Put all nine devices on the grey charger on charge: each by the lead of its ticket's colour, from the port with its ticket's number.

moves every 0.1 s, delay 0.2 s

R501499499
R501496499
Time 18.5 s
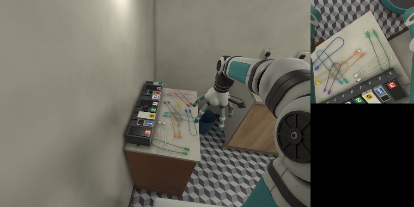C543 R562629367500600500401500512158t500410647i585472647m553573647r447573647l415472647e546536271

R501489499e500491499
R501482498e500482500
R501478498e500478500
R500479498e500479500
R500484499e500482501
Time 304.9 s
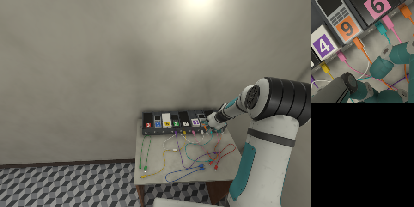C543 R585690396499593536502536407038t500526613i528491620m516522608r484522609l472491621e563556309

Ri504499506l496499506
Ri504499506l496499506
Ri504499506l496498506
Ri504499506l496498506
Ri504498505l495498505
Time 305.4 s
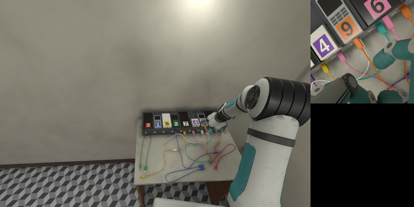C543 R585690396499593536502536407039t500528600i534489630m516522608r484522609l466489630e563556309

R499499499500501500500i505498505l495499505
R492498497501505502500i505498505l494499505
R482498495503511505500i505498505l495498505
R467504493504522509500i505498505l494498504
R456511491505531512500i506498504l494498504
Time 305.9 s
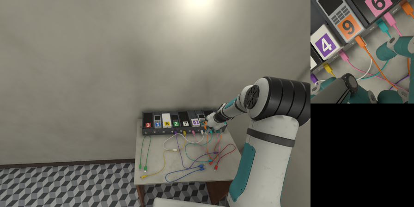C543 R581690395499593538493538408039t500528600i541487638m516522608r484522609l458487638e561555308

R458513491504532512500i506498504l494498504
R466511492503529510500i507498504l494498504
R472509493504526507500i506498503l494498503
R474508494504524505500i507498503l494498503
R472509494504526505500i506498502l495498502
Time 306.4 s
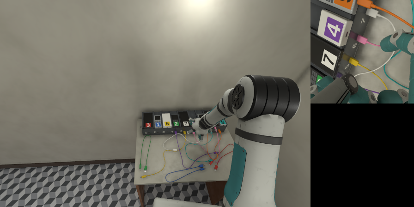C543 R561696392505589544439538430039t500528600i550483644m516522608r484522609l449483644e551554309

R468511493504530506500
R460513492505534506500
R454515492506538506500
R449518490507537505500
R450519489507533503500
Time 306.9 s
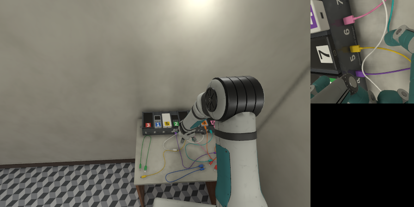C543 R541703389523587544407534482039t500528600i556482646m516522608r484522609l444482646e534558314

R462517492505524502500
R478514495502514501500
R492508497501506501500
hold
hold
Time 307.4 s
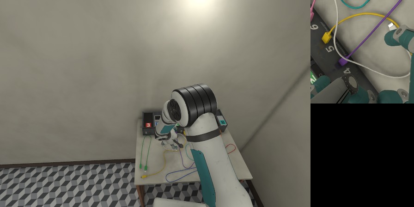C543 R525711385537584539407531521039t500528600i556482646m516522608r484522609l444482646e519567318

hold
R500510499
R500521500
R500523500
R500518499500499500500
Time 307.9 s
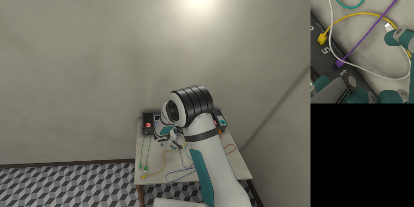C543 R524716385537584539407531522039t500528600i556482646m516522608r484522609l444482646e517571321

R501512498
R501507499500500500500
R501502503
R501500507
R502499508
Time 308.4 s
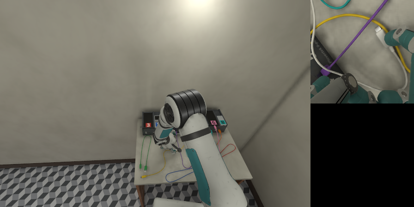C543 R524723386537584539407531521039t500528600i556482646m516522608r484522609l444482646e516576324

R502499508
R502499508i500501501
R502499507
R501499504
Ri499502501
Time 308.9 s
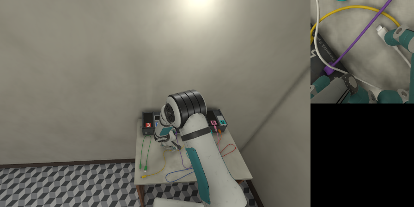C543 R525723391537585538407531521039t500528600i557481647m516522608r484522609l444482646e517578325

hold
Ri499503500
Ri498503500
R501502497i498503499
R501503492i499503499
R500503486i502502499
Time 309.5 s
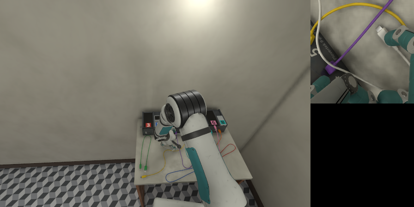C543 R525723391537585538407531521039t500528600i556482647m516522608r484522609l444482646e517578325

R499500484i503500500
R500496489i502498500
R501493498
R501485501
R501477500i500499501
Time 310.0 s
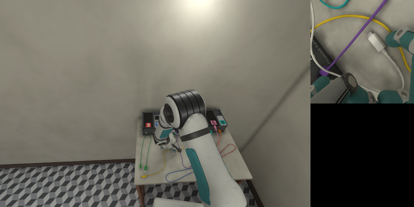C543 R524723386537584539407531521039t500528600i556483646m516522608r484522609l444482646e516577324

R501473498
R501475498
R501485499
hold
hold
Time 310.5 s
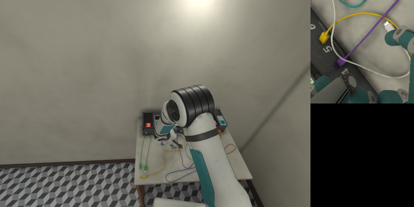C543 R524712386537584539407531521039t500528600i557482647m516522608r484522609l444482646e518568319

hold
R501510500
R501521500501500500500
R501523500
R500519499
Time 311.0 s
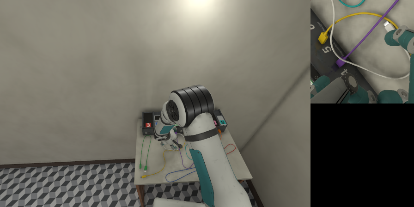C543 R525716386537584539407531521039t500528600i556482647m516522608r484522609l444482646e517571321

R501512498
R501506500
R501502506
R501501512
R502501508i500500499
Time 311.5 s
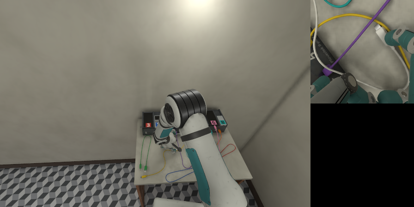C543 R525723387537584539407531522039t500528600i556482647m516522608r484522609l444482646e516577324

R502503500i500500499
R502502492
R502501487i502500500
R502499484
R502499482i501500500
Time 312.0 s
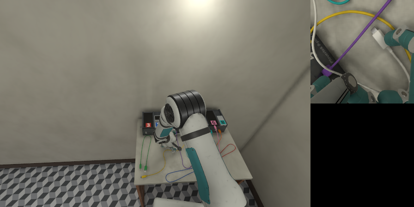C543 R525724388537584539407531521039t500528600i556482646m516522608r484522609l444482646e517578325

R502499481
R502499481
R502499480i501500501
R502500480
R502499481
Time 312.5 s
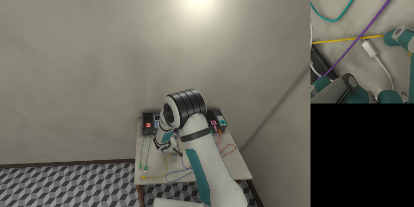C543 R526724377537584539407531521039t500528600i555481646m516522608r484522609l444482646e515574322

R502499483i501501500
R502497490
R501493498
R501485501
R501477500
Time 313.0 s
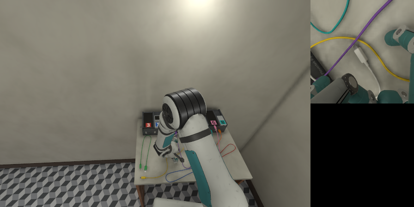C543 R526723371537584539407531521039t500528600i556482647m516522608r484522609l444482646e514573321

R501474499
R501476499
R501485499
hold
hold
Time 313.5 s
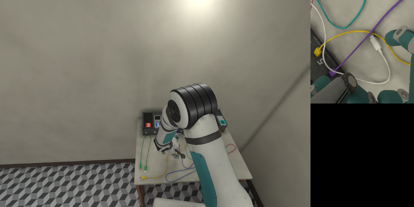C543 R526712371537584539407531521039t500528600i557482647m516522608r484522609l444482646e517563314

hold
R501495500498500499500
R502493500496500498500
R505497503492502498500
R508504505487503499500t500500501
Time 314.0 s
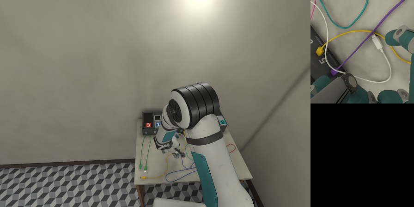C543 R526710372538585537408533520039t500528600i557482647m516522608r484522609l444482646e518562313

R509507506485504501500t500500502
R508507505485504504500
R506508503484503508500t500500499
R505509502485503510500
R503509501488502509500
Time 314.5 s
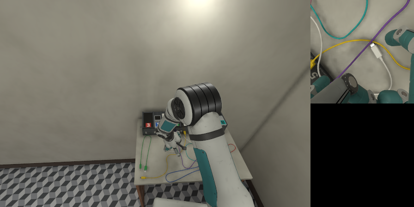C543 R530713374537592513408534518039t500528602i557482647m516522608r484522609l444482646e521566318

R501507501491501507500
R501504499495500504500t500500501
Rt500500502
hold
Rt500500499
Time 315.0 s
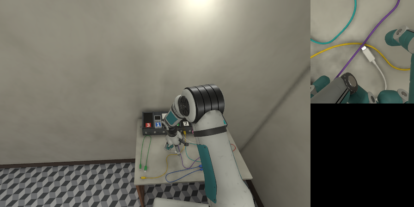C543 R530718374525597496404526515039t500528601i557482647m516522608r484522609l444482646e527571323

hold
hold
Ri496501500l503501501
Rt500500501i498500501l502501501
Rt500500502l502501501
Ri495501500l505502500
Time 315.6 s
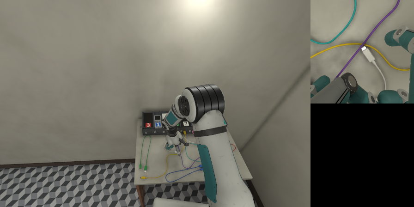C543 R530718374525597496404526515039t500529600i555483647m516522608r484522609l446482647e527571323

Rt500500499
Rl505502500
Ri495502500l505502500
Ri495502499l505502499
Rt500500501l505501499
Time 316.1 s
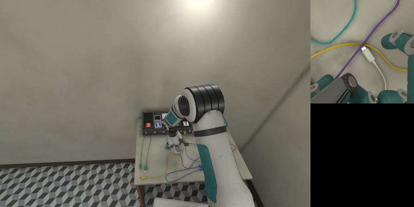C543 R530718374525597496404526515039t500529600i550484647m516522608r484522609l451484647e527571323

Rt500500502i495501499l505501499
Ri495501499l505501499
Rt500500499l504502499
R501500499i493502499l507503498
R501506499500500501500i493503498l507502498
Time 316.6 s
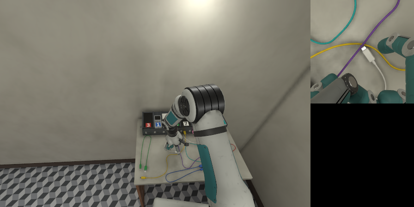C543 R530718374525597496404526515039t500529601i543486646m516522608r484522609l458486646e527571323

R501512500i493503498l507502498
R501515500501499501500i493502498l507502498
R501516500501499502500i493502498l507502498
R501518499i493502498l507502498
R501518499i494502498l506502497
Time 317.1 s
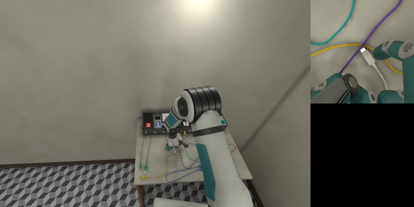C543 R530723374524597497404524514039t500529600i534489643m516522608r484522609l467489643e527574325

R500512499i494502497l506502497
R500504499i494502497l506502497
R501501499i494502497l506502497
R501502499i494502497l506502497
R501503499i494502497l506502497
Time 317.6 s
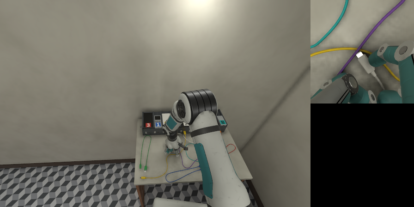C543 R530730374523597497404523514039t500529600i524492639m516522608r484522609l477492639e527579329

R501503499i494502497l506502497
R501503499i494502497l506502496
R500503499i494502496l506502496
Ri495502496l506502496
Ri495503496l505502496
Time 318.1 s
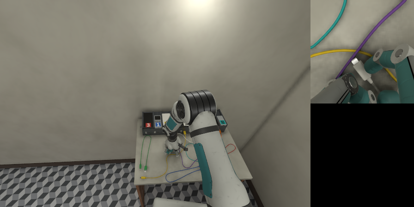C543 R530732374523597497404523514039t500529600i516494634m516522608r484522609l485495634e526581330

Ri495503496l505502496
Ri495503496l505502496
Rl505501496
Ri495501496
R499498499i495500496
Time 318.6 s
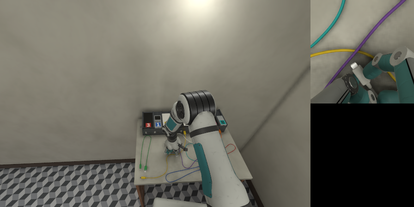C543 R530733374523597497404523514039t500529600i513498632m516522608r484522609l488497631e526581330

R497496499
R496495500i495499497
R495493500
R497490499
R499486499
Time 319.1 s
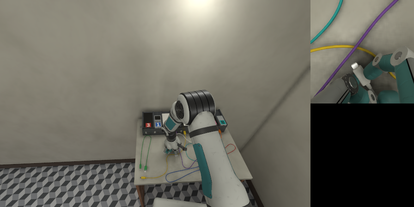C543 R528731375523597497404523514039t500529600i513498631m516522608r484522609l488497631e525580329

R500483499
R500484499
R501491499
R501497499
hold
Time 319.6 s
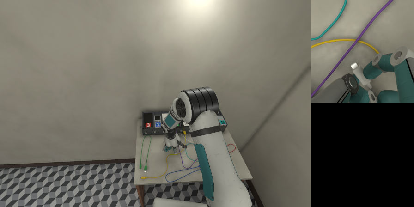C543 R528724375523597497404523514039t500529600i513497631m516522608r484522609l488497631e526575326

hold
Rm495493503r505493503
hold
Rm503504508r497504508
Rm507509509r493510509
Rm507510509r493511509
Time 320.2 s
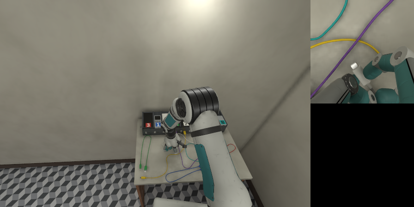C543 R528724375523597497404523514031t500529600i513497631m512517611r487517612l488497631e526575326

Rm505506508r495507508
Rm503504507r497504506
Rm503504506r497503506
Rm503504506r497504506
hold
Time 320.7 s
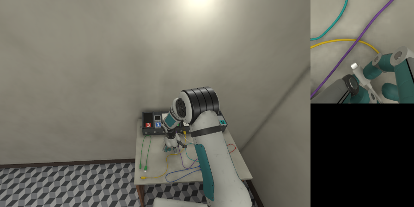C543 R528724375523597497404523514049t500528600i513497631m520528623r479528623l488497631e526575326

hold
R501497499m501502503r499502503
R501496499m501502503
R501496499m501502503r499502503
Rm502502503r499502503
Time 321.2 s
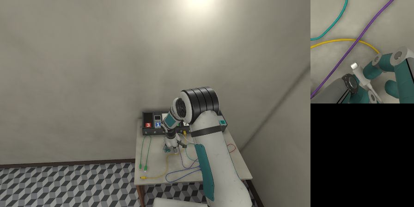C543 R528723375523597497404523514056t500529600i513497631m523532630r476533630l488497631e526575326

Rt500499499r498502503
Rm502502503r498502503
Rm497497502r502496502
Rm497497502r503497502
Rm497497502r503497502
Rt500500501m497496501r504496501
